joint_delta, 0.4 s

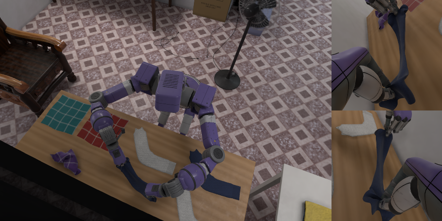R joints 112 44 -66 101 84 -70 1, 560 -93 941, 0 0 -100, 60 80 0, 0, tips 15 38 125, 17 51 125, 7 45 63, -10 43 55. L joints 114 36 -63 70 97 -76 -53, 643 143 941, 18 3 -98, -17 99 0, 0, tips 15 -37 125, 17 -52 126, 6 -45 62, -10 -43 56. Torso joints 326. Base. Camera 826 286 2184, -47 -21 -86, -43 90 1

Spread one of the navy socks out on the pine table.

R497565524642500479595500t504529486i506471484m500500501r500500500 L486563520638525471595500t503474490i505524489m500500500r500501500
